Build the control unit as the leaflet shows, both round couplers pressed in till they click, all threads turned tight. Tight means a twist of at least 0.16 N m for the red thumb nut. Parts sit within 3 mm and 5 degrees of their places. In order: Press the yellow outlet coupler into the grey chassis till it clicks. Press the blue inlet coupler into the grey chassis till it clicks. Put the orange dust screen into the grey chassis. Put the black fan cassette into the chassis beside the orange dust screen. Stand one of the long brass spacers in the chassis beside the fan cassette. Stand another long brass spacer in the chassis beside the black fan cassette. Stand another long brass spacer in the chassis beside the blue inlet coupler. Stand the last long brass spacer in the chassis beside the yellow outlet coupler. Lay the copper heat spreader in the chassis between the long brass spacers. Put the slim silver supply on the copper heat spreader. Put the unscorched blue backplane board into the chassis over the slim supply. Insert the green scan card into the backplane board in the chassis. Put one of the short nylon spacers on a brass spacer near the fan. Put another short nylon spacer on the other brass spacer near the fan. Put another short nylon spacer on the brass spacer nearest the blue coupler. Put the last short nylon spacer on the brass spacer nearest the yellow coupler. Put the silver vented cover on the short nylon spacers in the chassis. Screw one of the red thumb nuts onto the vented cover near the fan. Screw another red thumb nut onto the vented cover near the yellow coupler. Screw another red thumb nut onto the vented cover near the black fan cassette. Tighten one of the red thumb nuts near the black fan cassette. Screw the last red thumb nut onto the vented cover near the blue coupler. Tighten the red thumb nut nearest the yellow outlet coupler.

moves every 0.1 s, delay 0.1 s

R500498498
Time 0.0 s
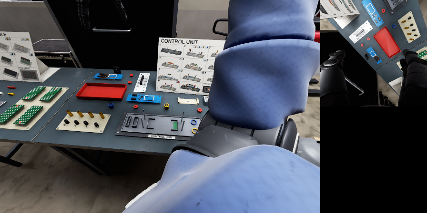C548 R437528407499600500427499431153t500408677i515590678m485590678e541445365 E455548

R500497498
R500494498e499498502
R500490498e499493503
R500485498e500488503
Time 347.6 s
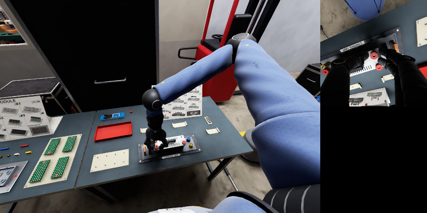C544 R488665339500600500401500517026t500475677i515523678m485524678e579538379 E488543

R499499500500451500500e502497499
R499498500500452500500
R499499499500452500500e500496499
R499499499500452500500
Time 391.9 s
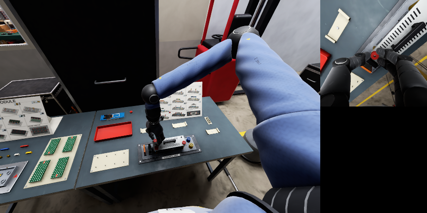C544 R485666352500600500574500432019t500479676i515517677m485522678e578531378 E488543

R499486499t500496500m500502500
R499492499
R499496499
hold
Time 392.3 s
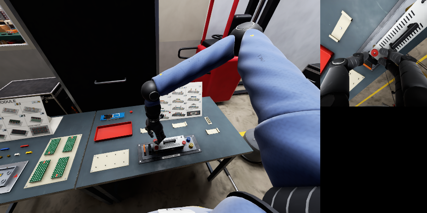C544 R485662352500600500574500432027t500475676i515524677m485524678e579529378 E488543

hold
R496493503
R492488509
R482489523e492492500
R472495537e482495502
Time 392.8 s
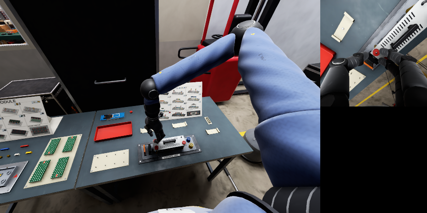C544 R484660354500600500574500432028t500475676i515525677m485524678e578527377 E488543

R464500547500499500500
R460504552
R461506553501499500500
R462506553e466508505
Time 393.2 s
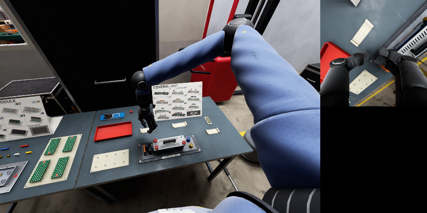C544 R471660373500600499574499433028t500475676i515525677m485524678e568527379 E488543

R461505553502499501500e464507504
R460505553502498501500e461509503
R460506553e456510501
R460506553
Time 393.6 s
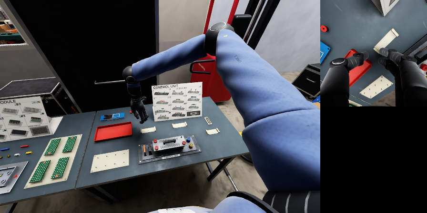C544 R456663396500600499575499434028t500475676i515525677m485524678e552530381 E488543

R461505553
R462505553502499500500
R463507551
R466509545502499501500
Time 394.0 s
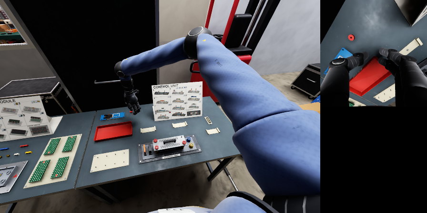C544 R440665419501600499576499435028t500475676i515525677m485524678e532534380 E488543

R472511536502499501500
R481515526
R489514514
R496511505
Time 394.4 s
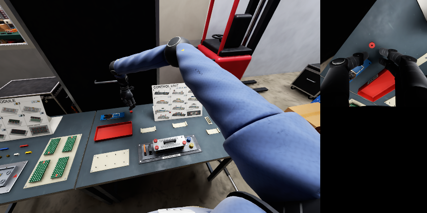C544 R429670435500600499577499436028t500475676i515525677m485524678e514542378 E488543

R500506500
R500502499
hold
hold
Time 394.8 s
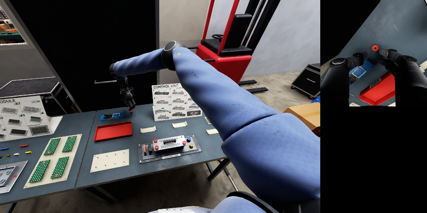C544 R428674437500600500577500436028t500475676i515525677m485524678e512545377 E488543

R500504499
R501510500
R503518501
R503522501
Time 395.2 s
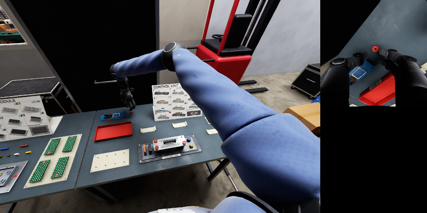C544 R429676438500600501577500436028t500475676i515525677m485524678e512546378 E488543

R502522500
R500517500
R499512498
R500508498
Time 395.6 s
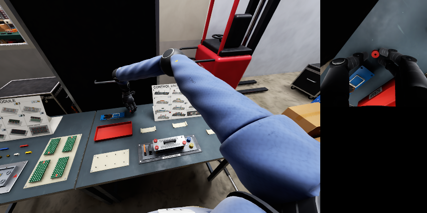C544 R429685438500600500577500436028t500475676i515525677m485524678e510552377 E488543

R500503499
hold
hold
Rt500504500i500496500m500496500
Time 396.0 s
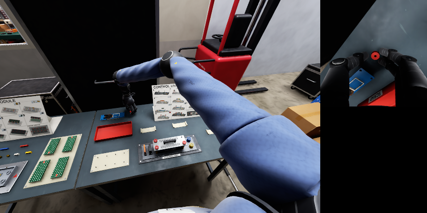C544 R429688438500600501577500436028t500475676i515525677m485524678e510554377 E488543

hold
Rm500496500
Rt500504500i500496500m500496500
Ri500496501m500496501
Rt500504500m500496500
